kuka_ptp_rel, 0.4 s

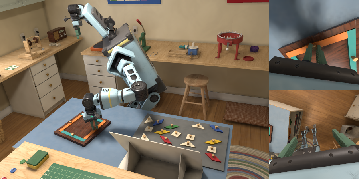R joints 156 38 -82 98 -52 115 -109, 390 -185 447, 0 0 -100, 0 -100 0, 110. L joints -34 70 55 115 -100 87 114, 298 554 40, -2 -2 -100, 96 27 -2, 13. Torso joints 400. Base. Camera 110 1813 971, -6 -87 -48, -99 11 -8

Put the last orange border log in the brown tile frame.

L: PTP_REL {A1 -0.29, A2 -0.23, A3 -0.44, A4 0.99, A5 -1.69, A6 -0.73, A7 0.88}
L: GRIP(28.3)
